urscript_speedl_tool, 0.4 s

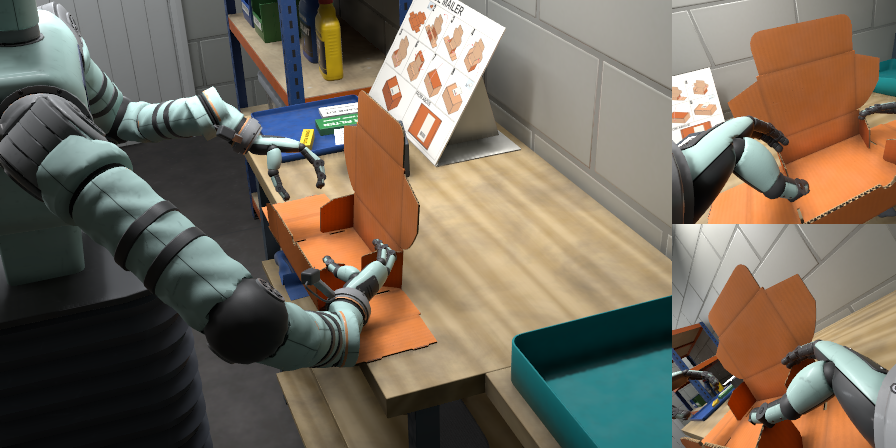R -24 726 1197, -33 7 94, 94 -12 33, 70, tips 18 0 105, 18 81 105, 8 83 105. L -106 690 1369, 32 83 -46, -92 15 -37, 51, tips 12 -8 104, 18 -72 105, 4 -71 106. Base. Camera 1659, -3 49 87, 100 7 0

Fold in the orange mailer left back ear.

speedl(in_tool([0.001, -0.001, 0.002, 0.00, 0.00, 0.00]), a=5) # right
rq_move(26) # right
set_thumb([0.000, 0.000, 0.000]) # right
set_index([0.000, 0.000, 0.000]) # right
set_middle([0.000, 0.000, 0.000]) # right
speedl(in_tool([-0.161, 0.106, -0.066, -0.15, 0.03, -0.09]), a=5) # left
rq_move(94) # left
set_thumb([0.000, 0.000, 0.000]) # left
set_index([0.000, 0.000, 0.000]) # left
set_middle([0.000, 0.000, 0.000]) # left
set_base([0.000, 0.000, 0.000])
